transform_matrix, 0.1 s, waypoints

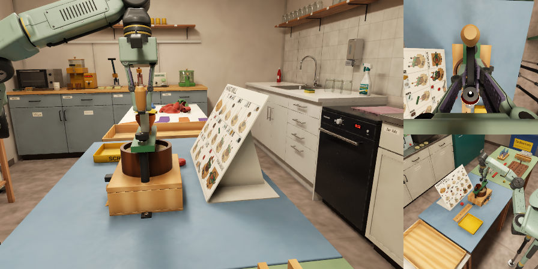R 697 -351 249, -1 -19 -98, -99 11 -1, 15. Base. Camera 661 -1011 337, 25 94 -25, 96 -27 -1
matrix: -0.110 -0.994 -0.012 0.697 -0.975 0.110 -0.192 -0.351 0.193 -0.010 -0.981 0.249; gripper: 0.015
base: 0.000 0.000 0.000

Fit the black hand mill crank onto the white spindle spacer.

matrix: -0.108 -0.994 -0.014 0.697 -0.966 0.108 -0.234 -0.351 0.234 -0.012 -0.972 0.252; gripper: 0.000
